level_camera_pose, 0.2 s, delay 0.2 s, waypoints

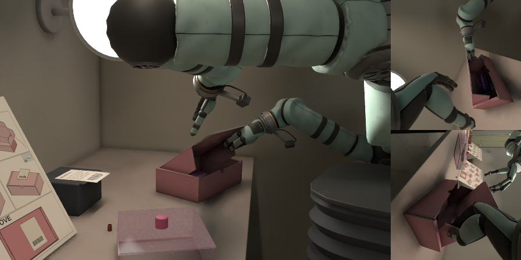R 105 244 1079, -63 65 42, -65 -13 -75, 0, tips 12 32 103, 17 41 104, 3 45 104. L 7 141 871, -35 90 24, -14 21 -97, 70, tips 13 2 104, 18 -80 105, 4 -81 105. Base. Camera 1120, 0 17 98, 100 -3 0
R526561520437565542435487425000t500500500i500500500m500500500 L502535468465590524486521403070t500500500i500500500m500500500 B500500500

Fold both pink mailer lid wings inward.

R526561520437566542436487425000t504521490i499483490m500499499 L502532483467592522514528405070t500499500
